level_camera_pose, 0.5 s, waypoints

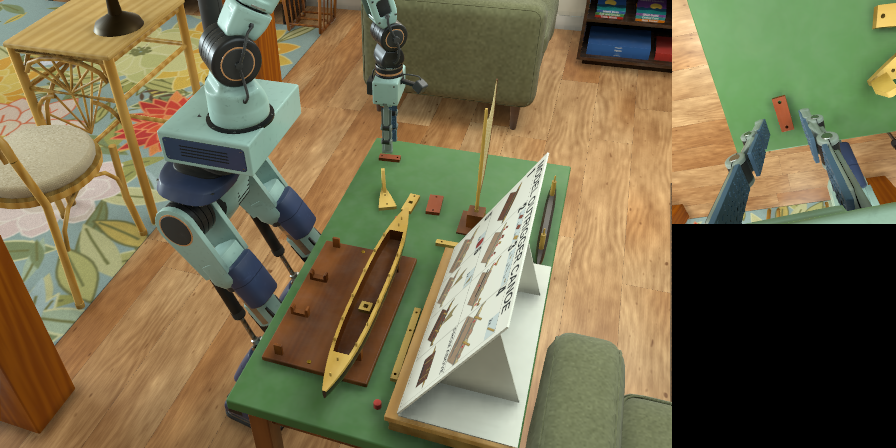R 80 938 1447, 0 100 0, -27 0 -96, 42. Base. Camera 1001, -4 64 77, 100 6 0
R520735612500600500473500404042 B500500500

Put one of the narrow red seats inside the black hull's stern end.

R520744612500600499474499403042
